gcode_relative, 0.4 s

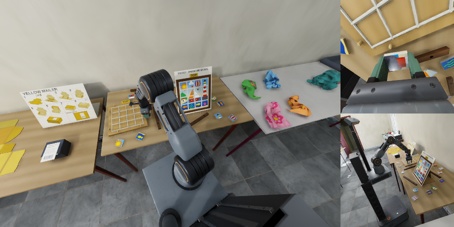R 547 33 64, 0 -1 -100, 90 -44 0, 48. Base. Camera 5 131 753, 53 -29 -80, -48 -88 0

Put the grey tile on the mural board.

G91 G1 X18.9 Y35.2 Z-7.3 A0.0 B0.1 C12.0 S42.2
